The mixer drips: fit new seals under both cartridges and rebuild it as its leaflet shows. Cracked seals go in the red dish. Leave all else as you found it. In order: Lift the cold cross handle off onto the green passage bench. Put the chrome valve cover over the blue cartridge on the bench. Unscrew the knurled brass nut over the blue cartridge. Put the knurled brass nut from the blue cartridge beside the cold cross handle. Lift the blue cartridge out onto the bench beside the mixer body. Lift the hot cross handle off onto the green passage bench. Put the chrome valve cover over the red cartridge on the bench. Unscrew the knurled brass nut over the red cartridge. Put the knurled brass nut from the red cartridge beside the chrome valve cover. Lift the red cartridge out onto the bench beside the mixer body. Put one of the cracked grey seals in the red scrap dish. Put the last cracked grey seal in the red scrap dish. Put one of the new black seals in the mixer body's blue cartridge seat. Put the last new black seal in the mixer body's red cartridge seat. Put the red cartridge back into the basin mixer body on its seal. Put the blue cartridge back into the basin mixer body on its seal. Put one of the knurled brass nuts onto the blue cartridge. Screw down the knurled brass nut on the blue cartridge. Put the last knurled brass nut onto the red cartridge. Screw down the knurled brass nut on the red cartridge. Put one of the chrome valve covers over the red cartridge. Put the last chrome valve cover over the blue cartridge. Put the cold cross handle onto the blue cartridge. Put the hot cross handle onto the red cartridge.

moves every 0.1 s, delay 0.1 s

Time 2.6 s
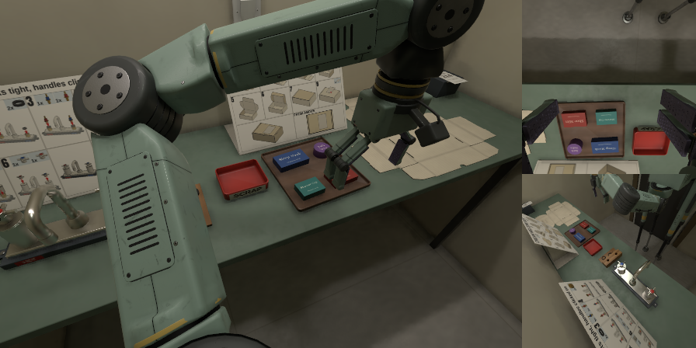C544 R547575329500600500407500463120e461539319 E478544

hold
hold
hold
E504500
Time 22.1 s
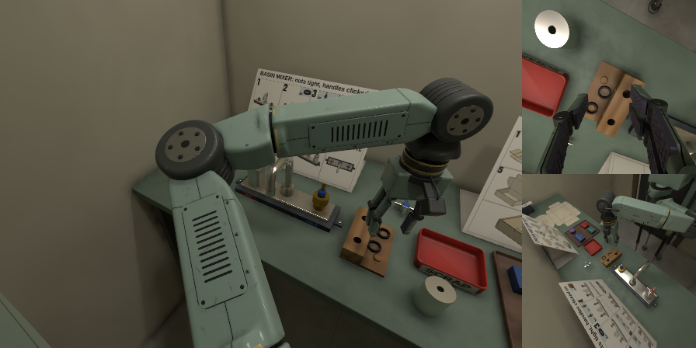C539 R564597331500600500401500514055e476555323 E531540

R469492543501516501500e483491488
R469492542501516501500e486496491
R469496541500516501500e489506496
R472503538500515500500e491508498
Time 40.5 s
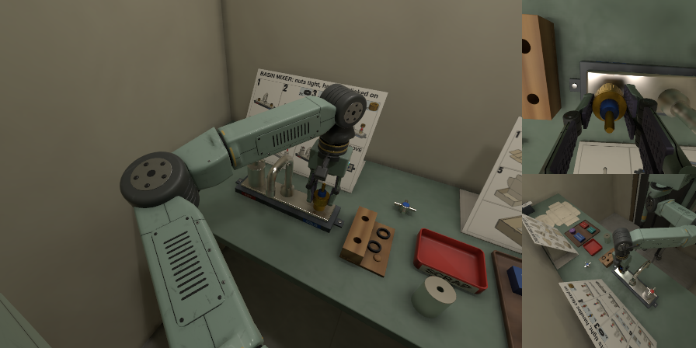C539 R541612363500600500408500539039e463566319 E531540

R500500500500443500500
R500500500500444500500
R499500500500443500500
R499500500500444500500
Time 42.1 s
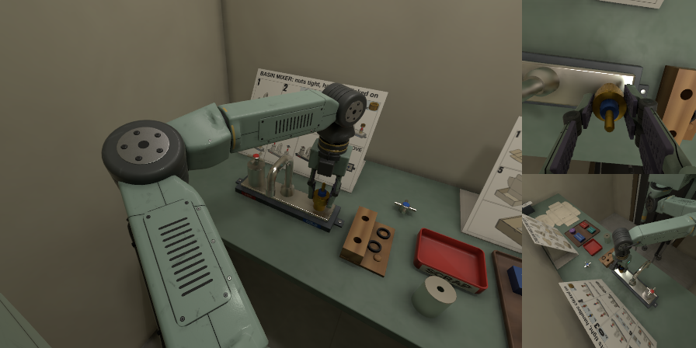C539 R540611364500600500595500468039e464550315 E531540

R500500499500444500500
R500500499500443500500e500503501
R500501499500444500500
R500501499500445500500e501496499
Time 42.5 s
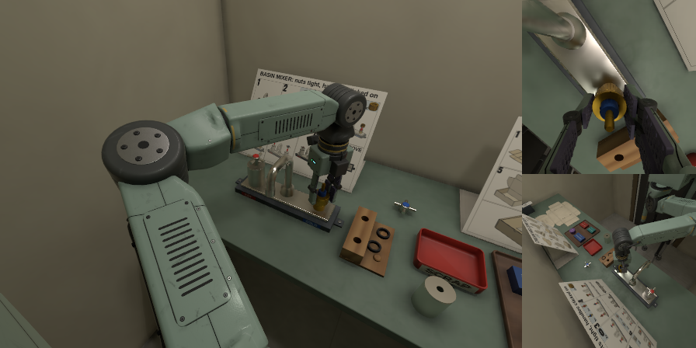C539 R540611364500600500588500547039e464550315 E531540

R501501500500443500500e500502501
R501501500500444500500e499504501
R500501500500447500500
R500501500500466500500
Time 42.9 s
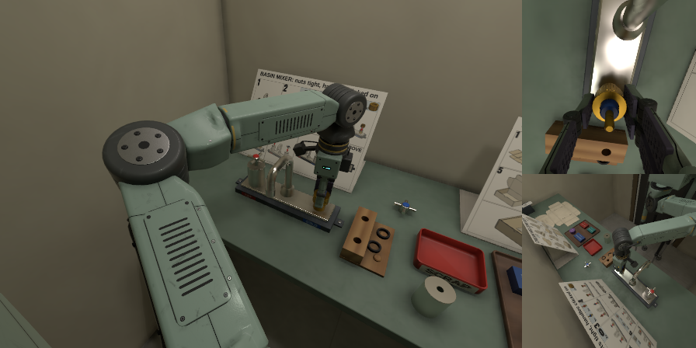C539 R540611363500600500528500596039e464551315 E531540

R500501500500487500500
hold
hold
R500501500500500500514
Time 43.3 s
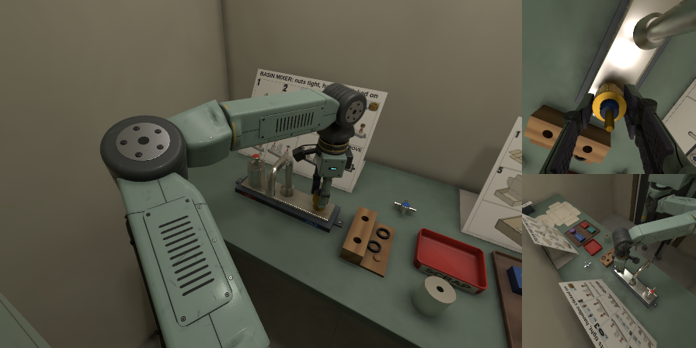C539 R540611363500600500508500600039e464549315 E531540

R500501500500500500509
hold
hold
R500499500500504500500
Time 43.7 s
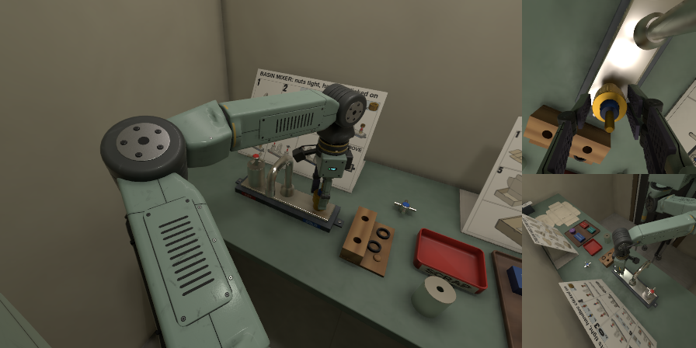C539 R540612363500600500507500600048e464549315 E531540

R500500500500523500500
R500500500500543500500
R500500500500553500500
R501499500500555500500
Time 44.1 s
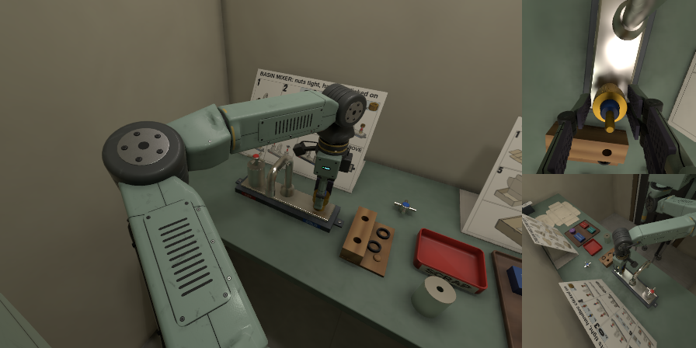C539 R540612363500600500546500589048e464551315 E531540

R500500500500557500500e498517505
R500500500500556500500
R500501500500556500500
R501500500500555500500
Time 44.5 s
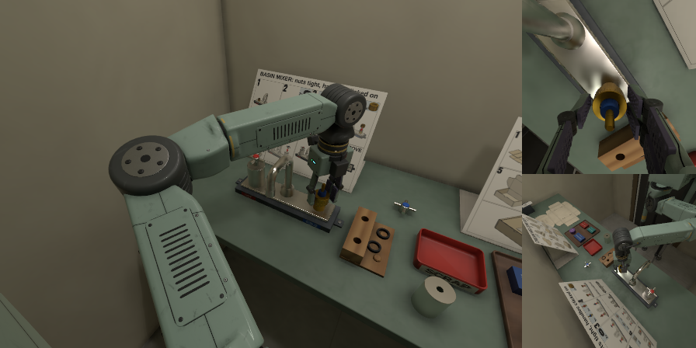C539 R540612363500600500596500528048e463557317 E531540

R500500500500556500500
R500500500500556500500
R500500500500555500500
R500500500500556500500
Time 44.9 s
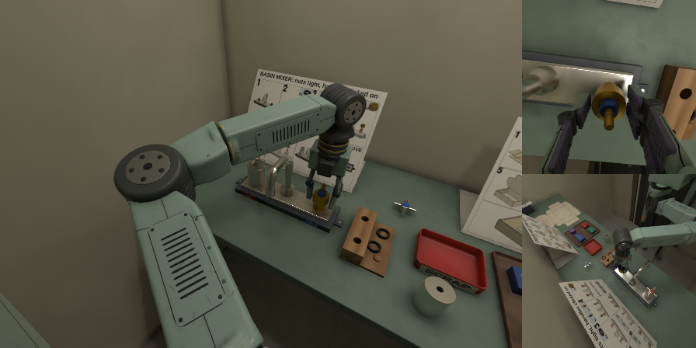C539 R540612363500600500587500450048e463562318 E531540

R500500500500556500500
R500500500500557500500
R500500500500555500500e501502501
R500500501500556500500e500495499
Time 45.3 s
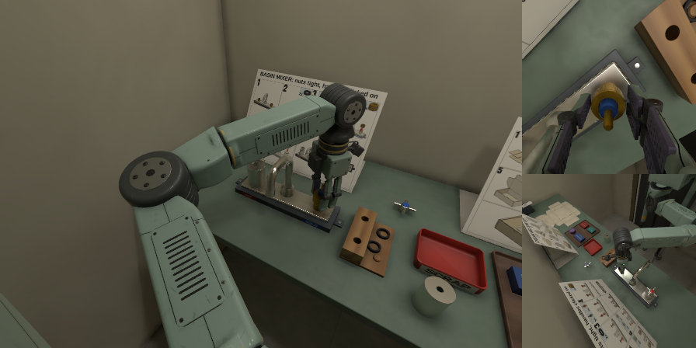C539 R540612363500600500524500403048e463565319 E531540

R500500500500557500500
R500500500500556500500
R500500500500557500500
R500500500500556500500e500496499
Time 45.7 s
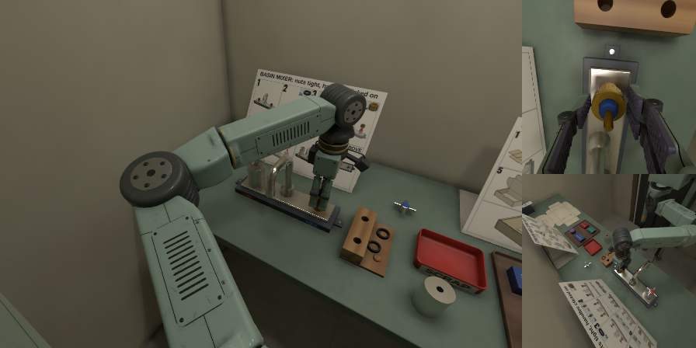C539 R540612363500600500447500415048e463565319 E531540

R500500500500556500500e500491498
R500499500500556500500
R500500500500557500500
R500500500500555500500
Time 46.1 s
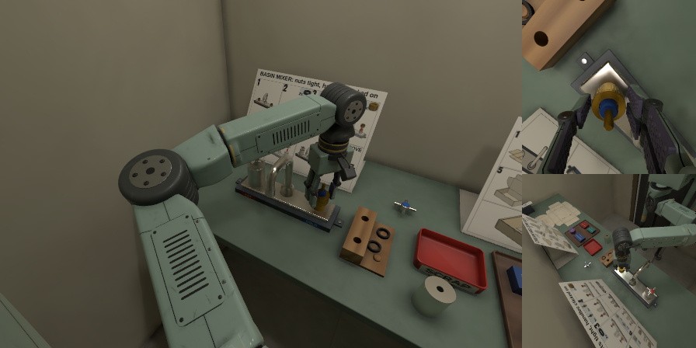C539 R540611363500600500402500480048e463564319 E531540

R500500500500556500500e500494499
R500500500500552500500
R500500500500534500500
hold
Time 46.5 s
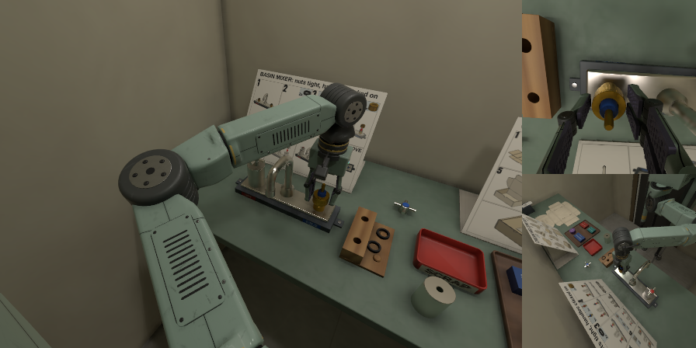C539 R540611363500600500415500553048e463564319 E531540

R500500500
R499499500500500500477
hold
R500500500
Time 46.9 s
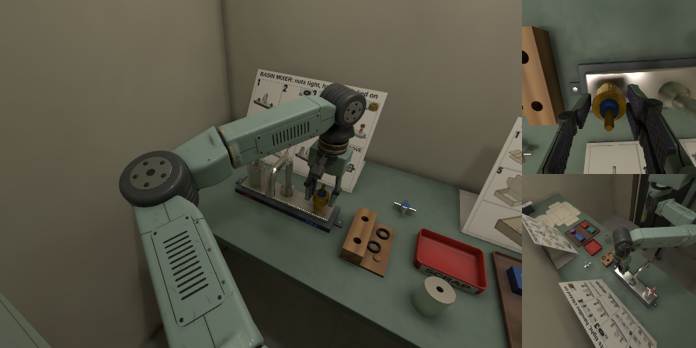C539 R540611363500600500418500557045e463565319 E531540

hold
hold
hold
hold
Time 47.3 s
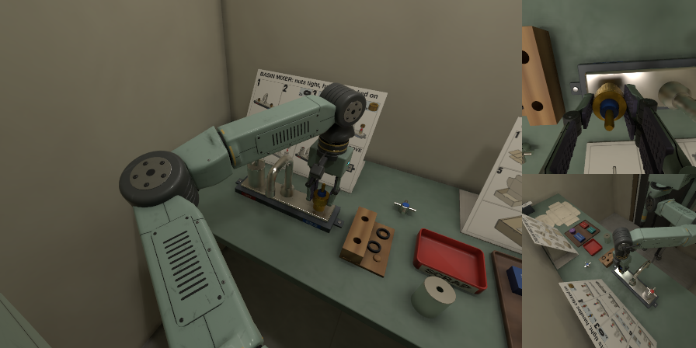C539 R540611363500600500418501557039e463565319 E531540

hold
R500500500500477501500
R500500500500455501500
R500500500500445500500
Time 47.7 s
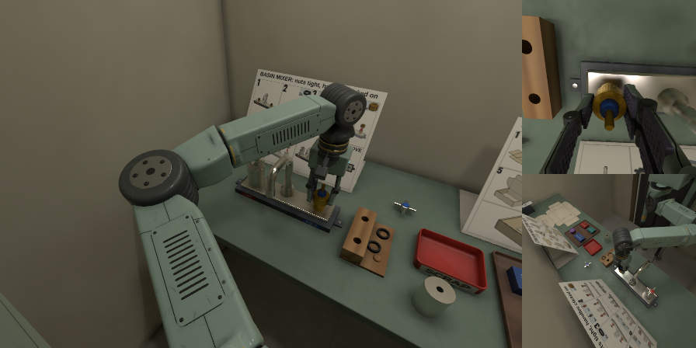C539 R541611363500600499408500539039e463565319 E531540

R500500500500444501500
R500500500500444501500
R499500500500443501500
R499500500500443501500
